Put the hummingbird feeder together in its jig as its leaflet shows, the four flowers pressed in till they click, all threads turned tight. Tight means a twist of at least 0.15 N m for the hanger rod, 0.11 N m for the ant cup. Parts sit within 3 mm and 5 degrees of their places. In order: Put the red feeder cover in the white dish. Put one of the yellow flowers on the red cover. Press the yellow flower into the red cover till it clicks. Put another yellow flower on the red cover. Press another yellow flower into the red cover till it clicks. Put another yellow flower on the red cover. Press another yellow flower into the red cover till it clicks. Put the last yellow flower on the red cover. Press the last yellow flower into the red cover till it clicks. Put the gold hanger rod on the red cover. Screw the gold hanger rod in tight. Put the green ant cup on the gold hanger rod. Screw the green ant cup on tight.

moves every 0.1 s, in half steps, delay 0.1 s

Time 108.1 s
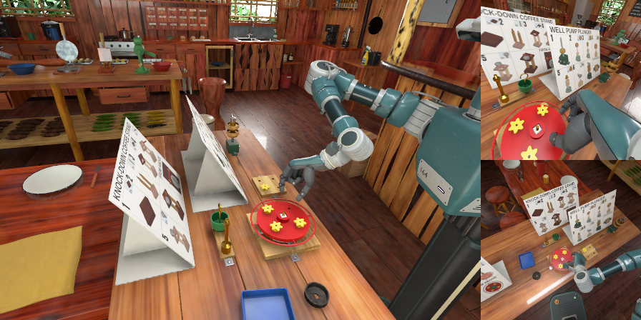C533 R540619399471591472427498568027t515518624i515576626m506544575r490540565l479539559e577553476

R464500595r500500501e578502583
R464502594e580512577
R466510594t500501500e577518566
R470522585i500499500
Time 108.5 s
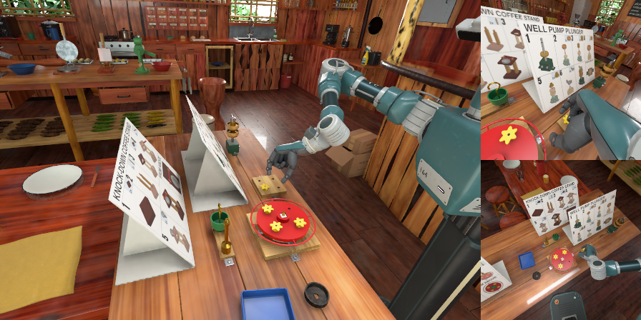C533 R532619420471592472427498568026t515518624i515575626m506544575r490540566l479539559e594555492

R482548553
R493568521
R499564504
R501546498
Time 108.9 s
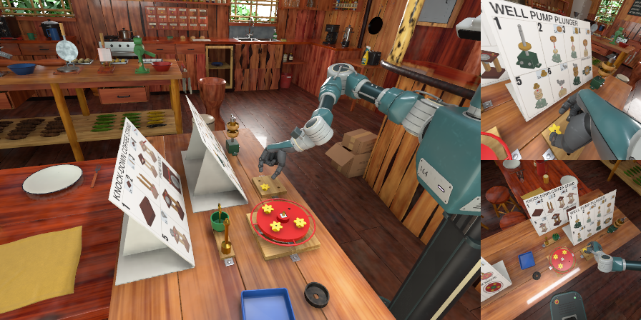C533 R529629430471592472427498568025t515519624i515575626m506544575r490540566l479539559e598560496

R503522497
hold
hold
hold
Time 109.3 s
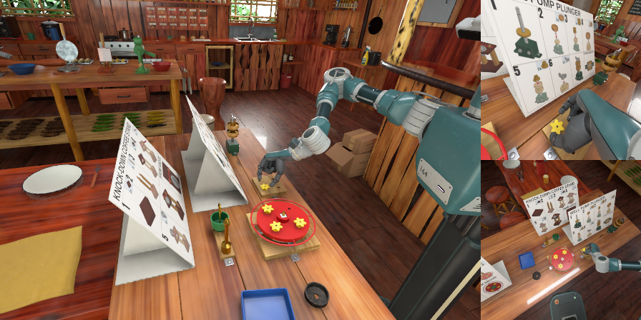C533 R529635430471592472427498568025t515519624i515575626m506544575r490540566l479539559e596563495

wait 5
R501498498
hold
hold
R503500499
R502514501
R503530503500502500500
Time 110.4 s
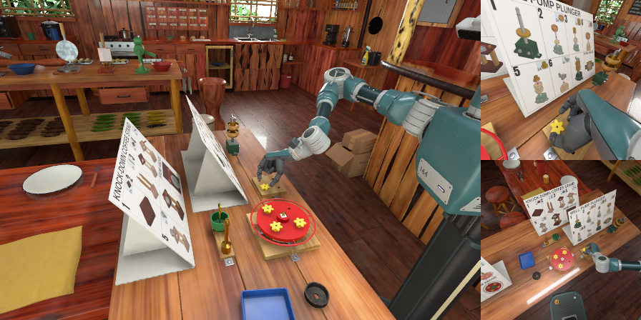C533 R528635430471592472427497568025t515519624i515575626m506544575r490540566l479539559e596563495

R502534501
R502528501e496508499
R503516499
hold
